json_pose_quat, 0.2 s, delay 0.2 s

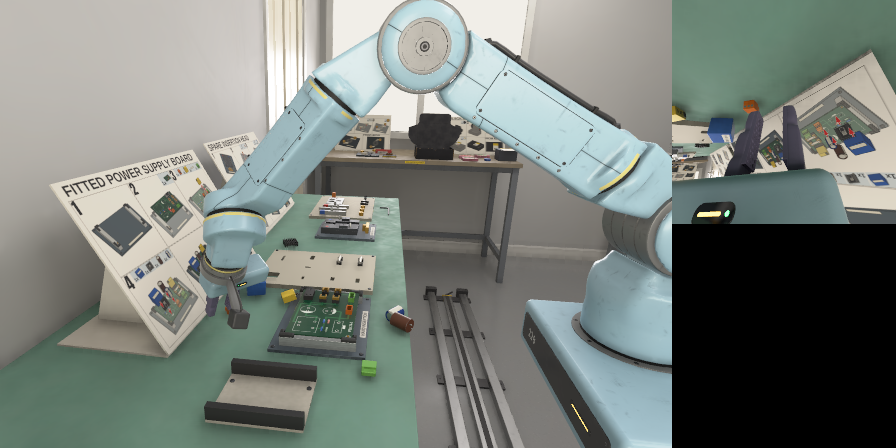R 709 -8 44, 34 -28 -90, 64 77 0, 24. Camera 433 580 383, 12 -95 -29, -99 -13 2
{"arm": {"position": [0.709, -0.008, 0.044], "rotation": [0.215, 0.330, 0.916, -0.076], "gripper": 0.024}}

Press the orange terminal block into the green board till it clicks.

{"arm": {"position": [0.707, -0.031, 0.044], "rotation": [0.213, 0.354, 0.907, -0.082]}}
